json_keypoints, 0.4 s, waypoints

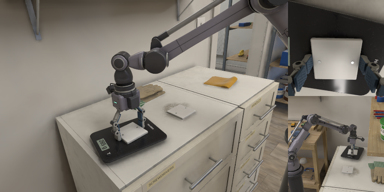R 552 -57 29, -1 0 -100, -71 -71 0, 85. Camera 434 479 395, 10 -91 -41, -99 -8 -7
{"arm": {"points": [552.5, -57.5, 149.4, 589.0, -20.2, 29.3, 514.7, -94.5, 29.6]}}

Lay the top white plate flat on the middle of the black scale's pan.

{"arm": {"points": [552.1, -57.5, 148.4, 596.1, -13.2, 28.1, 507.2, -102.4, 28.8]}}
